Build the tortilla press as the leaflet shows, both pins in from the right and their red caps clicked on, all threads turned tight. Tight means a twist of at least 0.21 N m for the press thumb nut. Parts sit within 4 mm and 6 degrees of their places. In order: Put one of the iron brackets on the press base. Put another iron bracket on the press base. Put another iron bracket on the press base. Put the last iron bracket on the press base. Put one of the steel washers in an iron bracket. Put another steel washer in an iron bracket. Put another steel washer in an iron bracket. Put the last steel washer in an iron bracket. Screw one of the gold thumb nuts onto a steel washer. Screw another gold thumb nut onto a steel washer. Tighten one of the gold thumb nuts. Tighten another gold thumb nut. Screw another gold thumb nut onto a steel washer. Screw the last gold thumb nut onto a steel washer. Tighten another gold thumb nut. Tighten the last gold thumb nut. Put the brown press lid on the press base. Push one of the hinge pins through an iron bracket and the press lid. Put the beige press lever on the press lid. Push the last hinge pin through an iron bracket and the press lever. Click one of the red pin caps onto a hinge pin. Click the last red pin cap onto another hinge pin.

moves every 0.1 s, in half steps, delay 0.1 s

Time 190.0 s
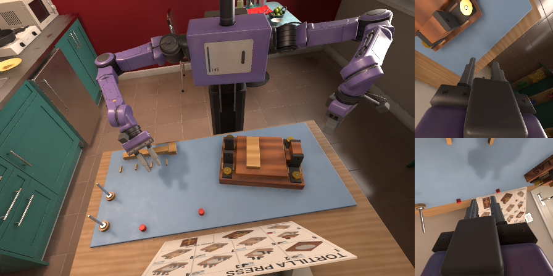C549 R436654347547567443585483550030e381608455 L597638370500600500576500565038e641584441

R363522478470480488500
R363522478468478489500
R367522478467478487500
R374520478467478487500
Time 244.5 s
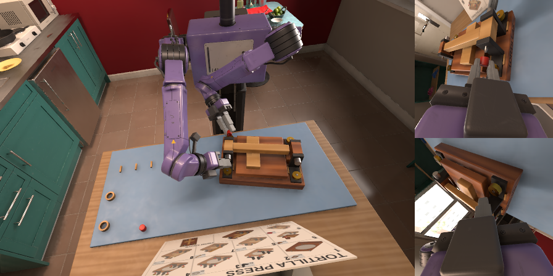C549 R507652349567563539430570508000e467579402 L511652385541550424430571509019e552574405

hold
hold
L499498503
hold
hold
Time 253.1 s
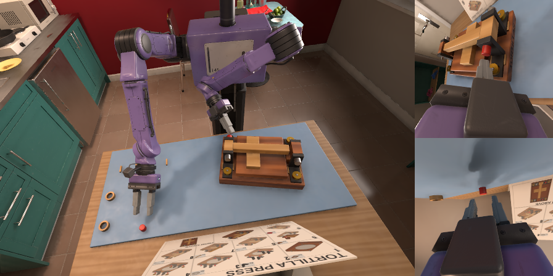C549 R432665309490557419599500488036e438568407 L512653384541550423430571508000e553575405

R500506489
hold
R499500498
hold
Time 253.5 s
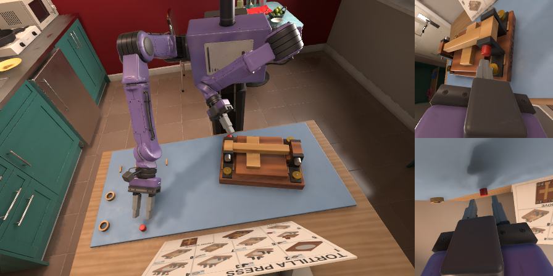C549 R432666308489558419599500487036e438569406 L512653384541550423430571508000e553575405

hold
R499508487
R499516475499502498500e488530490
R497524465e482542486
R496524463e480544486
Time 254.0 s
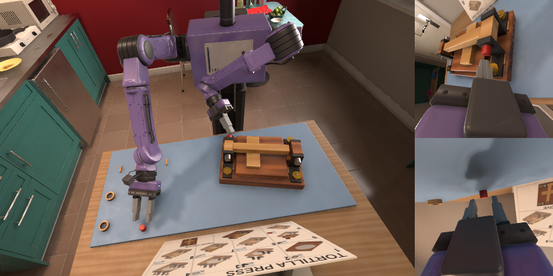C549 R432669304489558419599500486036e437574404 L512653385541550423430571508000e553575405

R496518472e486534491
R498512484
hold
hold
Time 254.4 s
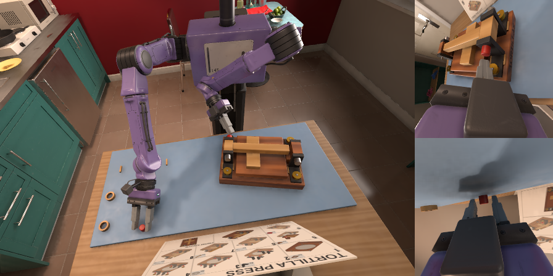C549 R431671300489558419599500486036e435579403 L512653384541550423430571508000e553575405

hold
R500498500500500500464
hold
hold
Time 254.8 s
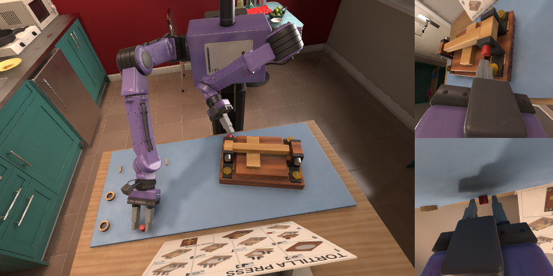C549 R431671300489558419599500486019e435579403 L512653384541550423430571508000e553575405

hold
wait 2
Re486502503
Re467512504
Re456514508
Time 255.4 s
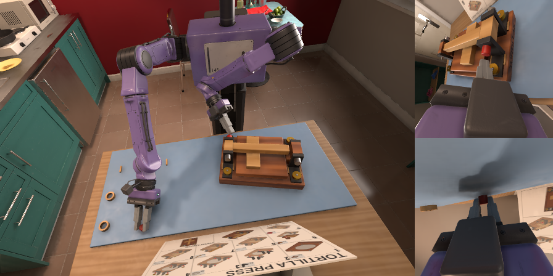C549 R431671300489558419599500486019e433580403 L512653384541550423430571508000e553575405

Re449520511
R500500500e443526513
Re444530515
Re446532516
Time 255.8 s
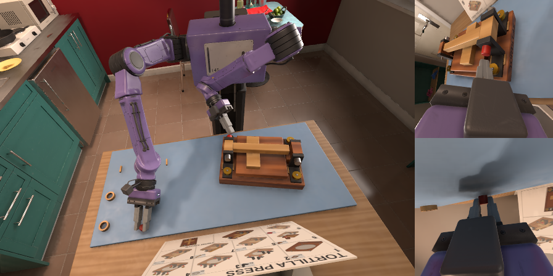C549 R431671300489558419599500486019e423584405 L512653385541550423430571508000e553575405

Re449536517
Re450540519
R500500500e453546518
Re458548518
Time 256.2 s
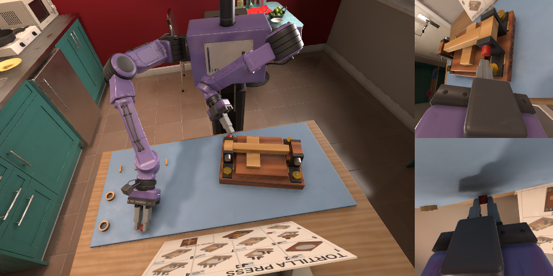C549 R431671300489558419599500486019e416589408 L512653384541550423430571508000e553575405

Re460554519
Re465554520
Re469552520
Re476554520 Le500502500
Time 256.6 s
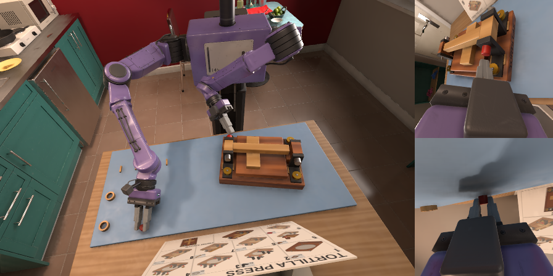C549 R431671300489558419599500486019e407600412 L512653385541550423430571508000e553575405

Re478556521
Re485556516
Re486554520
R501484502497496503500 L500488500
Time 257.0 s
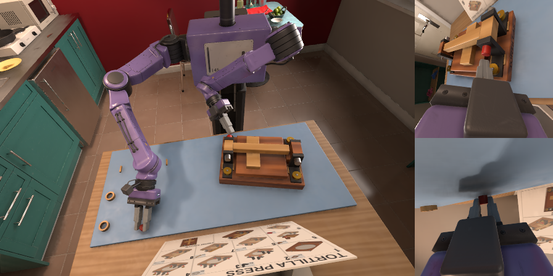C549 R431671300489558419599500486019e404611416 L512653384541550423430571508000e553575405

R505452502495488510500 L500460500502498499500
R521418509493478522500 L513442489512494504500
R545394523490466536500e474458521 L542442465530484510500e605488479
R571392539489458545500 L571456439542476516500e644518468
